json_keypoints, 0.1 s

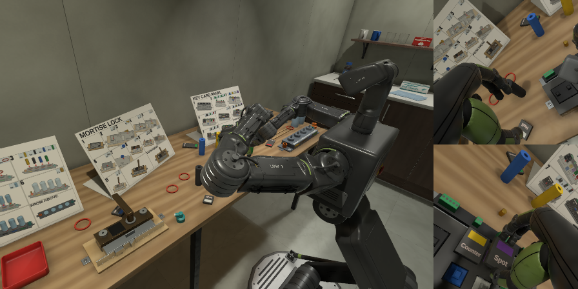R 452 32 73, -1 0 -100, 100 0 -1, 39, tips 15 20 124, 24 74 125, 7 74 125, -10 43 56, -22 41 51. L 377 219 226, 0 0 -100, -100 1 0, 50, tips 15 -14 124, 24 -79 125, 6 -79 125, -10 -40 66, -21 -39 59. Base. Camera -111 830 703, 59 -64 -50, -71 -70 7
{"right": {"points": [452.8, 32.4, 192.9, 422.5, 32.4, 73.2, 481.1, 32.1, 72.7], "thumb": [15.0, 20.3, 124.3], "index": [24.1, 74.1, 125.0], "middle": [6.8, 73.7, 124.8], "ring": [-9.8, 42.9, 55.6], "little": [-21.7, 41.4, 51.2]}, "left": {"points": [376.1, 219.7, 345.9, 341.6, 219.9, 225.8, 411.5, 218.9, 226.1], "thumb": [14.7, -14.3, 123.9], "index": [24.0, -79.3, 125.1], "middle": [6.0, -79.1, 125.1], "ring": [-9.9, -39.9, 65.7], "little": [-21.1, -39.1, 59.4]}, "base": [0.0, 0.0, 0.000]}

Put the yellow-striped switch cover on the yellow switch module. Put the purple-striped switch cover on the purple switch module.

{"right": {"points": [452.5, 34.3, 192.8, 429.4, 33.9, 73.0, 473.5, 33.9, 72.6], "thumb": [17.0, 42.3, 119.3], "index": [23.1, 66.1, 124.0], "middle": [6.1, 62.3, 121.9], "ring": [-10.0, 42.8, 55.5], "little": [-21.2, 41.0, 51.6]}, "left": {"points": [376.0, 220.9, 345.4, 341.4, 220.9, 225.2, 411.4, 219.9, 225.5], "thumb": [14.8, -14.5, 123.9], "index": [24.0, -79.2, 125.1], "middle": [6.0, -78.9, 125.0], "ring": [-9.9, -39.8, 65.7], "little": [-21.6, -39.1, 59.7]}, "base": [0.0, 0.1, 0.000]}
